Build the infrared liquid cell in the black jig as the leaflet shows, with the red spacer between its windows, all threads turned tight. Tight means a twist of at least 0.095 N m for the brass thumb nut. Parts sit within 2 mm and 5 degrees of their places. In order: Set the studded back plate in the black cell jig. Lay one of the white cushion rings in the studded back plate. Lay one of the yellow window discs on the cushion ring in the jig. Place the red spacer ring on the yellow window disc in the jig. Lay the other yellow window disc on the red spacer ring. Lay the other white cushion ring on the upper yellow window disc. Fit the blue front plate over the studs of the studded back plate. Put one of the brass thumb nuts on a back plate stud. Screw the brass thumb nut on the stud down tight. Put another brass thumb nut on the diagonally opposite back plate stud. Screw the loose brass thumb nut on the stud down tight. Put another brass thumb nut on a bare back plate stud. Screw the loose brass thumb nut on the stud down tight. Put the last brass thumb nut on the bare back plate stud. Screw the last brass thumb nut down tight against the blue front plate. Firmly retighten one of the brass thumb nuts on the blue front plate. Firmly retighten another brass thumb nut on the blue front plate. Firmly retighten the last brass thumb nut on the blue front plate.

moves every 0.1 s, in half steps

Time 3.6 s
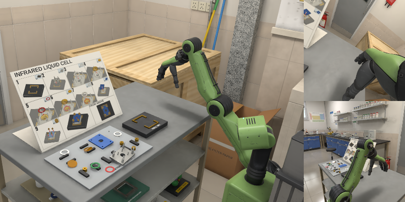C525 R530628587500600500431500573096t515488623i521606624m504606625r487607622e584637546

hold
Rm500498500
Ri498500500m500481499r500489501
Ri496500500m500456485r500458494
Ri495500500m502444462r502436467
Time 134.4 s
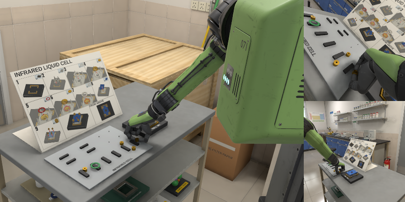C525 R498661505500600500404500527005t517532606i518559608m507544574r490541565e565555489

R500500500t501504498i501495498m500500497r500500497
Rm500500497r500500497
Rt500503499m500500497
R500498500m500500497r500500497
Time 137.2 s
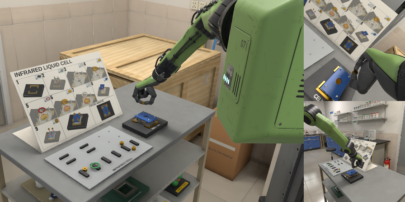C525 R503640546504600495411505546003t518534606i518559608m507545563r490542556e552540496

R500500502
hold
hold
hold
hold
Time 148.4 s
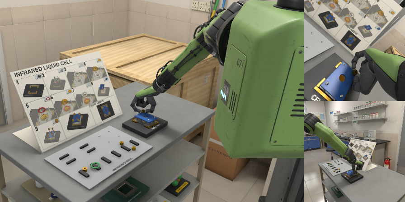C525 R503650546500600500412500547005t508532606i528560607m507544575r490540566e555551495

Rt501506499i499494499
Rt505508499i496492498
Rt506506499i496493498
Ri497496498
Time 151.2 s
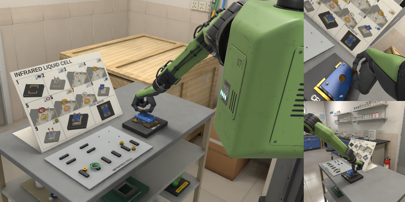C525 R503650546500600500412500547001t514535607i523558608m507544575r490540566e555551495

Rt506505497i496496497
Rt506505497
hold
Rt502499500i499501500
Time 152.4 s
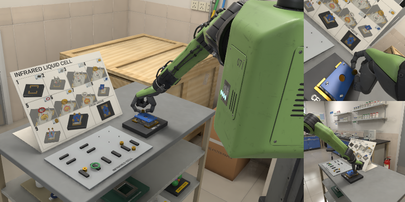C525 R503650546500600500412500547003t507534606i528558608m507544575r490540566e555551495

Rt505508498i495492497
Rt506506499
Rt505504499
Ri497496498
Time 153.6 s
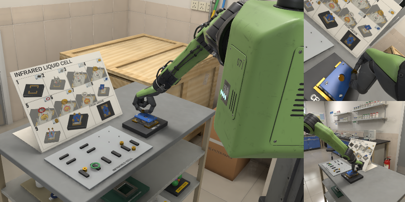C525 R503650547500600500412500547003t518533607i518559608m507544575r490540566e555551495

Rt501497500i499505500
Rt499498499i501504499
Rt495499500i506501500
R500500500t490501500i510498500
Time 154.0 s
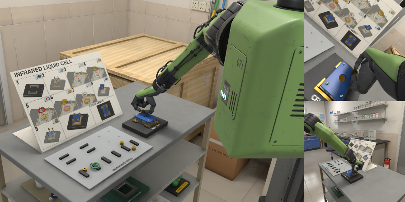C525 R503650546500600500412500547008t516531606i522563608m507544575r490540566e555551495

Rt489502500i509496500
Rt493503500i505496500
Rt499505500i500494499
Rt504507499i496492498
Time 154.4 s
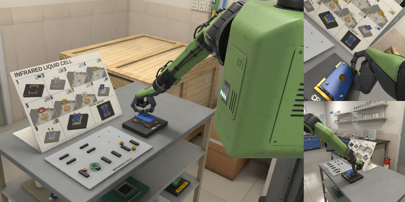C525 R503650546500600500412500547001t508535606i528557607m507544575r490540566e555551495

Rt505508498i495492497
Rt505504499i496495498
hold
Rt506503498i497496497
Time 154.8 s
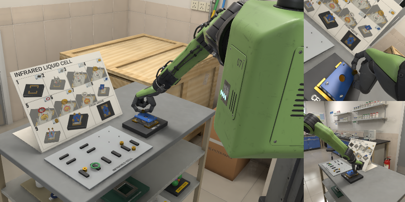C525 R503650546500600500412500547000t510536607i526556608m507544575r490540566e555551495

Rt506503498i496496497
Rt507504497i496496497
Rt507504497i496496497
Rt507505497i497495497
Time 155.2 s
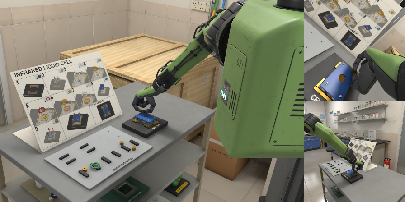C525 R503650546500600500412500547002t515534607i521558608m507544575r490540566e555551495

Rt506505497i497495497
hold
Rt502499500i499502500
Rt501497500i500505500
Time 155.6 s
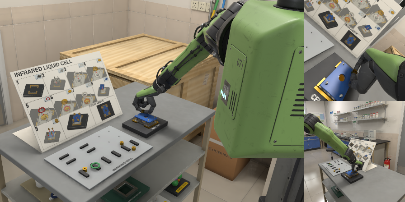C525 R503650546500600500412500547004t519533607i518559608m507544575r490540566e555551495

Rt499497500
Rt496498500i504503500
Rt491500500i508499500
Rt489502500i510497500
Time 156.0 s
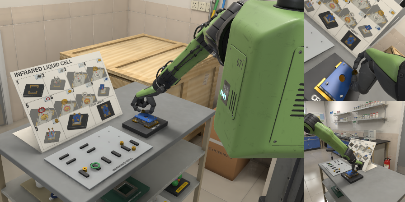C525 R503650546500600500412500547007t513531607i524562608m507544575r490540566e555551495

Rt491503500i506496500
Rt497504499i502495499
Rt503507499i498493498
Rt505508498i496492497
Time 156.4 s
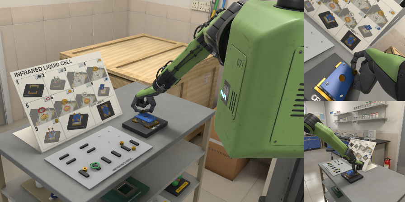C525 R503650546500600500412500547000t509536606i527556607m507544575r490540566e555551495

Rt505505499i496494498
hold
Rt505503499i496496498
Rt506503498i496496497
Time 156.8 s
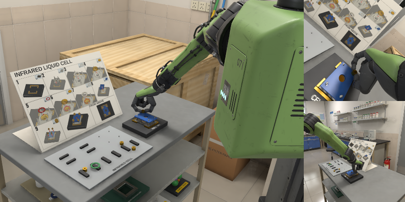C525 R503650546500600500412500547000t511536607i526556608m507544575r490540566e555551495

Rt507503497i496496497
Rt507504497i496496497
Rt506505497i495496497
Rt505505497
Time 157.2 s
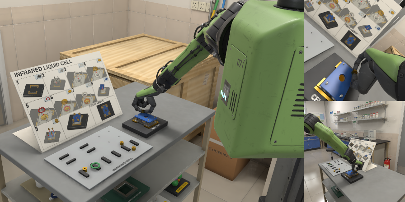C525 R503650546500600500412500547002t517534607i520558608m507544575r490540566e555551495

Rt504505497
Rt502499500i499501500
Rt502498500i500504500
Rt501497500i499505500
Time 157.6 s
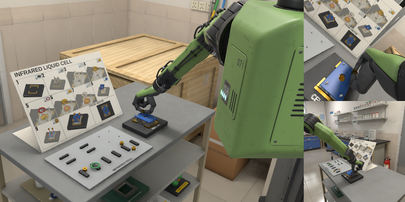C525 R503650546500600500412500547005t519532607i518561607m507544575r490540566e555551495

Rt498498500i502504500
Rt493499500i506501500
Rt489501500i510497500
Rt489502500i509496500
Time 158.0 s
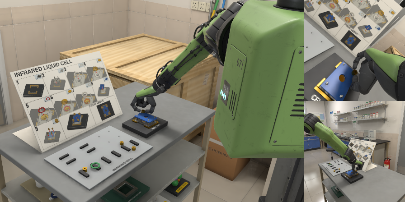C525 R503650546500600500412500547007t511531607i526562607m507544575r490540566e555551495

Rt494504500i504495500
Rt501506499i499494499
Rt505508498i496492498
Rt506506499i496493498
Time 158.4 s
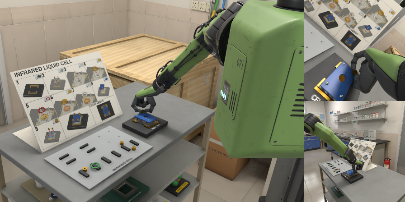C525 R503650546500600500412500547000t509537606i527555607m507544575r490540566e555551495

Rt505504499
Ri496496498
Rt506503498i496496497
Ri495496497
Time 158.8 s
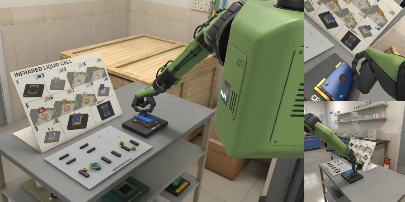C525 R503650546500600500412500547000t512535607i525556608m507544575r490540566e555551495

Rt507504497i496496497
Rt507505497i496496497
Ri497495497
Rt505505497i498495497
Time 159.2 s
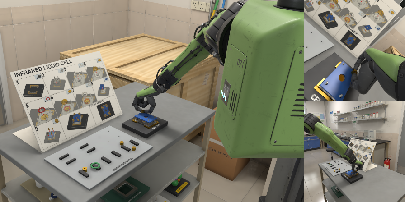C525 R503650546500600500412500547002t516534607i519558608m507544575r490540566e555551495

Rt503499500i499500500
Rt502498499i499503499
Rt502497499i499505499
Rt500498499i500504499
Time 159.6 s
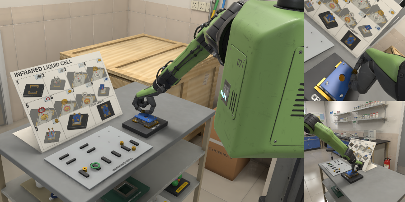C525 R503650546500600500412500547007t519531606i518562607m507544575r490540566e555551495

Rt496499500i505502500
Rt491501500i509499500
Rt489502500i510496500
Rt492503500
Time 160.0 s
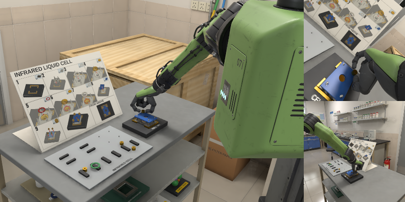C525 R503650546500600500412500547006t509532606i528561607m507544575r490540566e555551495

Rt498505500i501494500
Rt503507499i497493498
Rt505508499i495492498
Rt505505499
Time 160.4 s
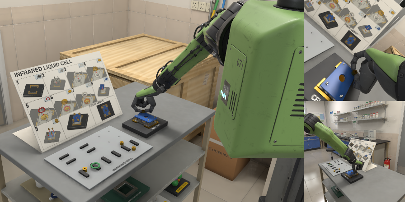C525 R503650546500600500412500547000t509537606i527555607m507544575r490540566e555551495

hold
Rt505503498i496496497
Rt506503498
Rt507503497i495496497
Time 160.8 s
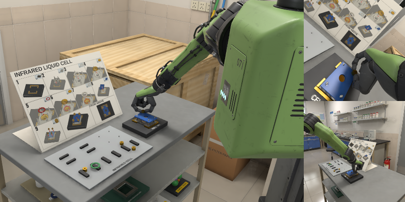C525 R503650546500600500412500547001t512535607i524557608m507544575r490540566e555551495

Rt507504497i496496497
Rt507505497i496496497
Rt506505497
Rt505505497
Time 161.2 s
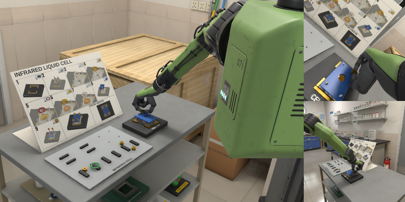C525 R503650546500600500412500547003t517534607i519559607m507544575r490540566e555551495

Rt502499500i499501500
Rt502497500i499504500
Rt501497500i499505500
Rt498498500i503503500
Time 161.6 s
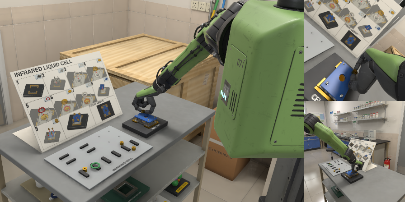C525 R503650546500600500412500547007t519531606i518563607m507544575r490540566e555551495

Rt492500500i507500500
Rt489502500i510497500
Rt490502500i508496500
Rt496504499i503495499
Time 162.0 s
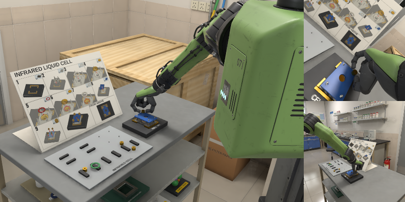C525 R503650546500600500412500547005t508533607i529560608m507544575r490540566e555551495

Rt501506499i498493498
Rt505508498i495492497
Rt506506499i496494498
Rt505504499
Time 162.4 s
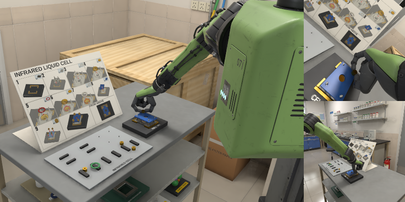C525 R503650546500600500412500547000t509537606i527556607m507544575r490540566e555551495

Rt506504499i497496498
Rt506503498i496496497
Rt507503498i495496497
Rt507503497i495496497
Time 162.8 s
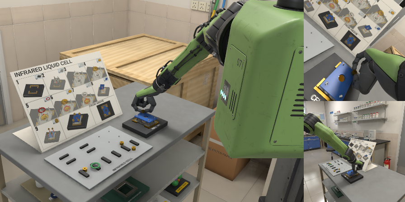C525 R503650546500600500412500547001t512535607i523558608m507544575r490540566e555551495

Rt507504497
Rt506505497i497495497
Rt505505497
Rt502499500i498500500
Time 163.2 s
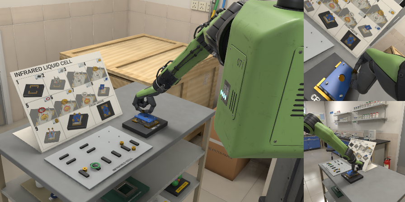C525 R503650546500600500412500547003t518534606i518558607m507544575r490540566e555551495

Rt502498500i499503500
Rt502497500i500505500
Rt499498500i501504500
Rt494499500i505502500
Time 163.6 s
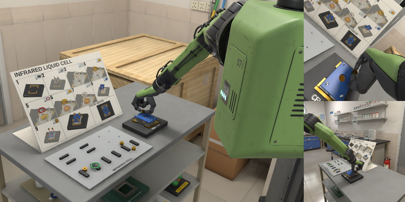C525 R503650546500600500412500547008t518531607i519563607m507544575r490540566e555551495

Rt490501500i509498500
Rt489502500i509496500
Rt493503500i505495500
Rt499505499i500494499
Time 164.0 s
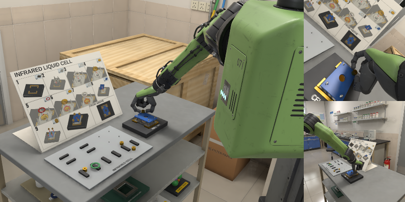C525 R503650546500600500412500547003t507533607i528559607m507544575r490540566e555551495

Rt504507499i497493498
Rt506508498i496493497
Rt505504499i497495498
Rt505503499
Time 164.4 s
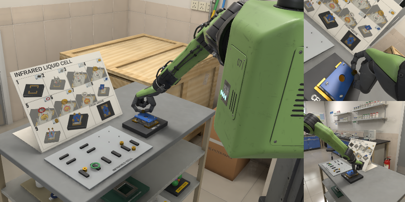C525 R503650546500600500412500547000t510537607i527556607m507544575r490540566e555551495

Rt506503498i496496497
Rt506503498i495496497
Rt507504497i495496497
Rt507504497i496496497
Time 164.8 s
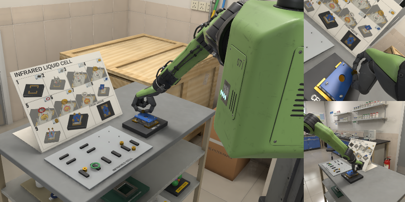C525 R503650546500600500412500547002t514534607i522558608m507544575r490540566e555551495

Rt506505497i496495497
Rt505505497
hold
Rt502499500i500502500
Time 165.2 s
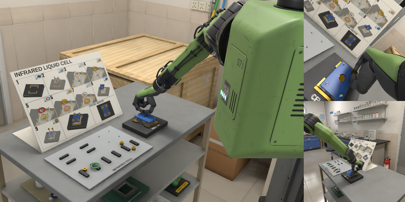C525 R503650546500600500412500547003t518534606i518558607m507544575r490540566e555551495

Rt501497500i499505500
Rt500497500i500505500
Rt496498500i504503500
Rt491500500i508499500
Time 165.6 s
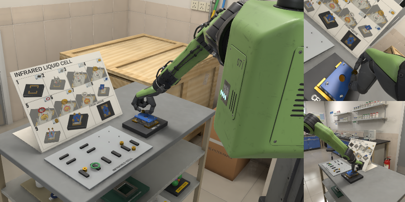C525 R503650546500600500412500547008t517531607i520563608m507544575r490540566e555551495

Rt489502500i510497500
Rt492503500i507496500
Rt497504499i502495499
Rt502507499i497493498
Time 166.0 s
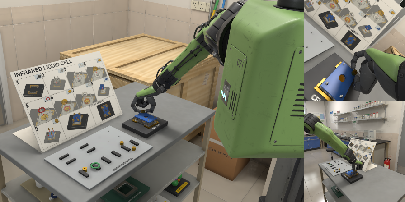C525 R503650546500600500412500547002t508534606i528558607m507544575r490540566e555551495

Rt505508498i496492497
Rt505505499i496494498
Rt505504499
Ri496496498
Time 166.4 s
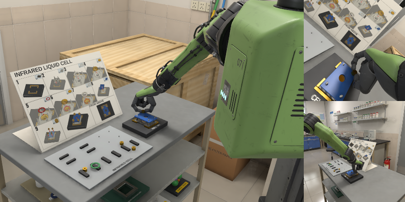C525 R503650546500600500412500547000t510536607i526556607m507544575r490540566e555551495

Rt506503498
Rt507503497i496496497
Rt507504497i496496497
Rt507505497i496496497
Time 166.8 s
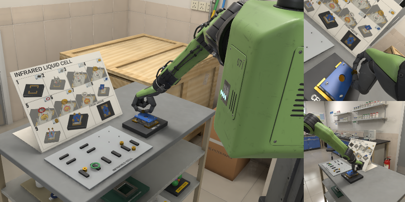C525 R503650546500600500412500547002t515534607i522558608m507544575r490540566e555551495

Ri497495497
Rt505505497i498495497
Rt502499500i498501500
Rt502498500i498504500
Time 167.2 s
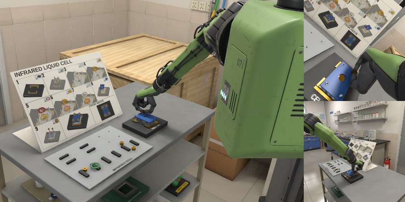C525 R503650546500600500412500547004t518533607i519559607m507544575r490540566e555551495

Rt502497500i499505500
Rt499498500i502504500
Rt494499500i507501500
Rt489501500i510497500
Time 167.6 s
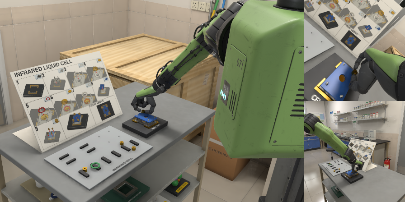C525 R503650546500600500412500547008t515531607i523563608m507544575r490540566e555551495

Rt489502500i509496500
Rt494504499i504495499
Rt500506499i499494499
Rt505508499i496492498
